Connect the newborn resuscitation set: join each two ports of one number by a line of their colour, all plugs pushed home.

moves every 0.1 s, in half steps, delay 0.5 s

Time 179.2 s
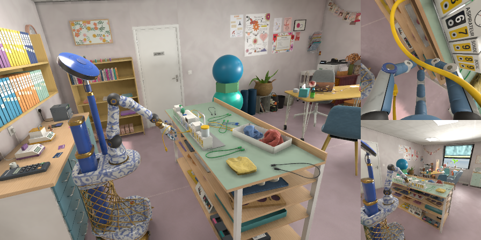C521 R468678619553582523569475432020t500482647i515509646m484509647e373578586

hold
hold
hold
hold
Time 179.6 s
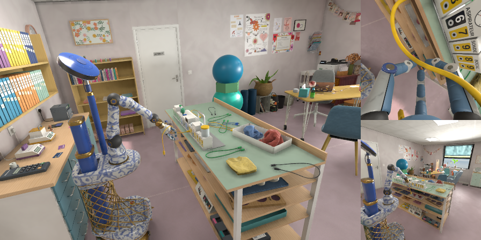C521 R468678619553582523569475432020t500482647i516509646m484509647e373578586

hold
Ri500500499
hold
hold
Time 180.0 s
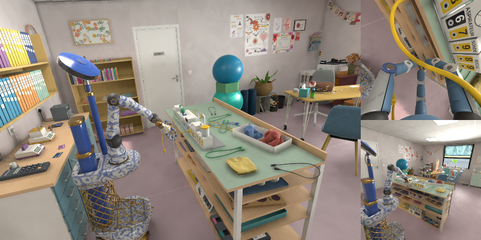C521 R468678619553582523569475432020t500482647i516509647m484509647e373578586

hold
hold
hold
hold
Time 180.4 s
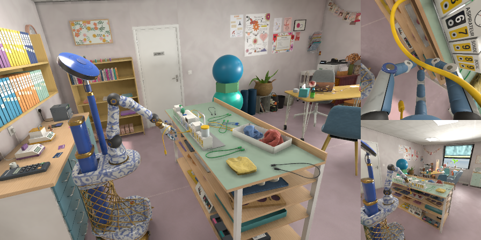C521 R468678619553582523569475432020t500482647i516509647m484509647e373578586

hold
Ri501500501
hold
hold
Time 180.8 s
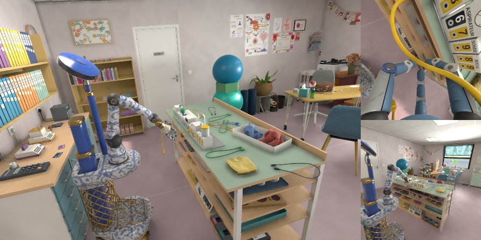C521 R468678619553582523569475432020t500482647i516509646m484509647e373578586

Ri500499500
Ri499499500
hold
hold
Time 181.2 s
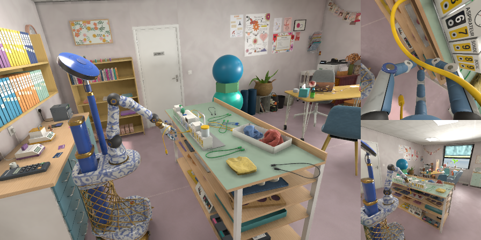C521 R468678619553582523569475432020t500482647i516509646m484509647e373578586

hold
Ri499500499
hold
Ri500500499
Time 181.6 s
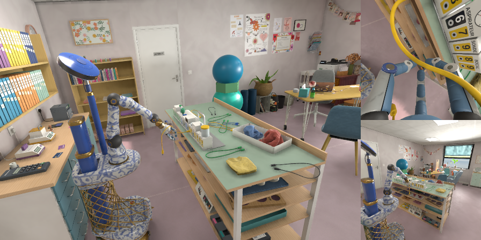C521 R468678619553582523569475432021t500482647i517509647m484509647e373578586

hold
hold
hold
Ri501500501
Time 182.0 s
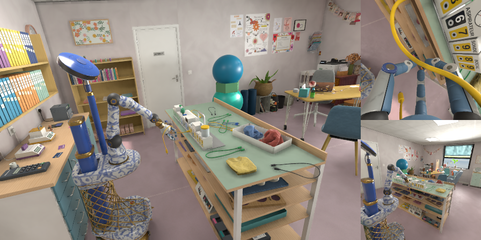C521 R468678619553582523569475432020t500482647i516509647m484509647e373578586

hold
hold
hold
hold
